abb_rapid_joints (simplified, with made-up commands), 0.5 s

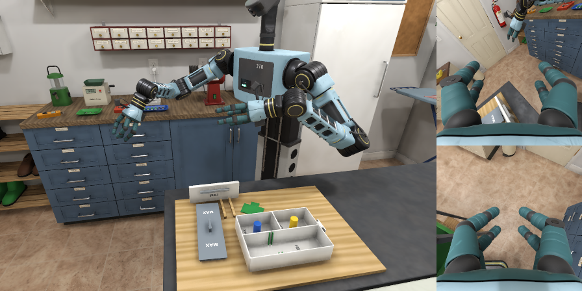R joints 46 39 -42 95 -146 75 -54, 641 -243 143, 64 -1 -77, -1 -100 0, 30, tips 19 -23 131, 19 23 131, -19 24 131, -19 -23 131. L joints -13 42 20 143 -91 60 -140, 409 153 278, 53 -79 -30, -83 -41 -38, 94, tips 19 55 131, 19 -56 131, -19 -56 131, -19 56 131. Torso joints 791. Base. Camera 938 747 571, -57 -69 -45, -77 64 0
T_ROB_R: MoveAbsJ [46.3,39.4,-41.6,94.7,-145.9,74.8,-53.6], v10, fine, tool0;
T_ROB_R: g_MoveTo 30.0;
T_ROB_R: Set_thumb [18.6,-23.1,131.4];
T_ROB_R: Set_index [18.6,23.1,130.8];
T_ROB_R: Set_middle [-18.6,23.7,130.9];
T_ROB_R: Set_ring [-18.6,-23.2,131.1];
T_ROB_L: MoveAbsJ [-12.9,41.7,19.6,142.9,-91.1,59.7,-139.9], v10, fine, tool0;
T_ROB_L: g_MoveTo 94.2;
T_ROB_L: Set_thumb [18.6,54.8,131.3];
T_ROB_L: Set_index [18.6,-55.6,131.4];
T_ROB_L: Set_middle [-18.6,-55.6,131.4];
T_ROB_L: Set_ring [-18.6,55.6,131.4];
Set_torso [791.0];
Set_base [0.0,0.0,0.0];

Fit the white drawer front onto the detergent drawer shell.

T_ROB_R: g_MoveTo 29.7;
T_ROB_R: Set_thumb [18.6,-23.2,131.4];
T_ROB_R: Set_index [18.6,23.2,130.8];
T_ROB_R: Set_middle [-18.6,23.6,131.0];
T_ROB_R: Set_ring [-18.6,-23.1,131.2];
T_ROB_L: MoveAbsJ [12.5,57.6,-4.2,135.7,-111.7,70.8,-107.2], v300, fine, tool0;
T_ROB_L: g_MoveTo 56.7;
T_ROB_L: Set_thumb [18.6,34.2,131.4];
T_ROB_L: Set_index [18.6,-35.8,131.4];
T_ROB_L: Set_middle [-18.6,-35.8,131.4];
T_ROB_L: Set_ring [-18.6,35.8,131.4];
Set_base [0.0,0.1,0.0];
